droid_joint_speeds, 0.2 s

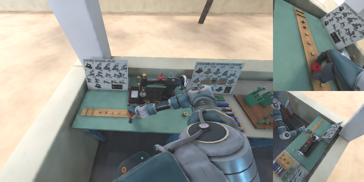R joints 39 53 -93 101 1 -39 79, 430 -161 26, 0 0 -100, 96 26 0, 33, tips 15 23 124, 24 71 125, 6 70 125, -10 40 63, -21 39 56. Torso joints 839. Base. Head -27 53. Camera 119 -38 792, 53 -27 -80, -46 -89 0

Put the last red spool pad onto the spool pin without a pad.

[0.10, 0.16, 0.02, 0.29, 0.17, -0.16, -0.09, 0.82, -0.004, -0.010, 0.002, 0.000, 0.009, -0.001, 0.000, 0.000, 0.000, 0.000, 0.000, -0.006, 0.004, 0.005, -0.007, 0.000, 0.000, 0.000, 0.00, 0.00, 0.00]
